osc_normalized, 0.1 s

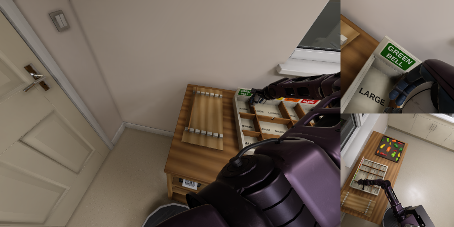R 280 -689 95, 4 3 -100, 57 -82 0, 11, tips 13 27 104, 18 51 105, 4 51 105, -10 52 102, -23 54 92. Base. Head -34 49. Camera 114 -48 583, 54 -37 -75, -56 -83 0

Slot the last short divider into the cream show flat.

[0.107, 0.094, -0.001, -0.004, 0.004, 0.208, 0.73, 0.000, 0.000, 0.000, 0.000, 0.000, 0.000, 0.000, 0.000, 0.000, 0.000, 0.000, 0.000, 0.000, 0.000, 0.000, 0.000, 0.000, 0.000, 0.000, 0.000]
